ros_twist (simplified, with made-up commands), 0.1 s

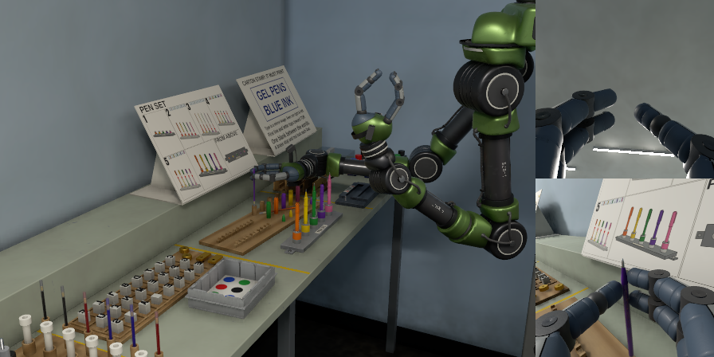R 737 115 990, 72 69 0, 69 -72 0, 3, tips 0 -10 145, 12 10 147, -12 10 147. L 277 387 1348, -22 2 98, 95 23 21, 16, tips 0 17 145, 12 -16 146, -12 -16 147. Base. Camera -95 1711 1545, 42 -85 -30, -90 -44 0

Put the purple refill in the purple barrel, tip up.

right_twist: {linear: {x: -0.095, y: -0.015, z: 0.123}, angular: {x: -0.07, y: 0.11, z: -0.26}}
right_gripper: {position: 0.000}
right_thumb: {thumb_x: 0.000, thumb_y: 0.000, thumb_z: 0.000}
right_index: {index_x: 0.000, index_y: 0.000, index_z: 0.000}
right_middle: {middle_x: 0.000, middle_y: 0.000, middle_z: 0.000}
left_twist: {linear: {x: 0.000, y: 0.000, z: 0.000}, angular: {x: 0.00, y: 0.00, z: 0.00}}
left_gripper: {position: 0.016}
left_thumb: {thumb_x: 0.000, thumb_y: 0.000, thumb_z: 0.000}
left_index: {index_x: 0.000, index_y: 0.000, index_z: 0.000}
left_middle: {middle_x: 0.000, middle_y: 0.000, middle_z: 0.000}
cmd_vel: {linear: {x: 0.000, y: 0.000}, angular: {z: 0.00}}
